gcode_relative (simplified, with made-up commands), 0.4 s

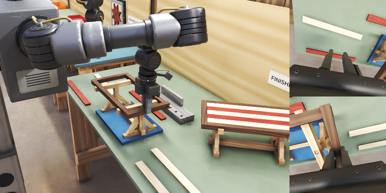R 421 -184 162, -1 1 -100, 0 -100 -1, 19. L 441 389 203, -1 0 -100, 1 -100 0, 28. Base. Camera -66 -1016 714, 44 77 -46, 87 -49 1

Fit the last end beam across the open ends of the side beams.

T1 G91 G1 X-2.1 Y-1.8 Z-1.8 A-0.2 B-0.5 C-0.1 S0.0
